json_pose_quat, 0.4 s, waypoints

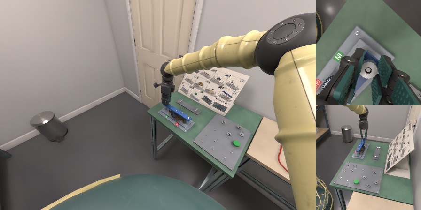R 635 395 95, 0 0 -100, 96 29 1, 22. Camera 115 51 641, 57 45 -69, 63 -78 0
{"arm": {"position": [0.635, 0.395, 0.095], "rotation": [0.001, 0.595, 0.803, 0.002], "gripper": 0.022}}

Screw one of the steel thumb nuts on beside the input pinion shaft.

{"arm": {"rotation": [0.003, 0.319, 0.948, 0.005], "gripper": 0.033}}
